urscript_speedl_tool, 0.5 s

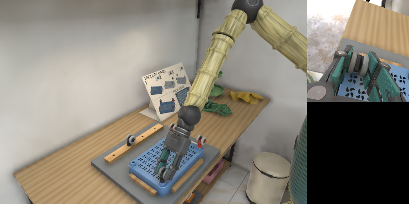R 30 575 575, -43 76 -48, -75 0 66, 31. Camera 691, -1 44 90, 100 2 0

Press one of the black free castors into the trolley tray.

speedl(in_tool([0.000, -0.001, 0.003, 0.01, -0.01, 0.00]), a=5)
rq_move(122)
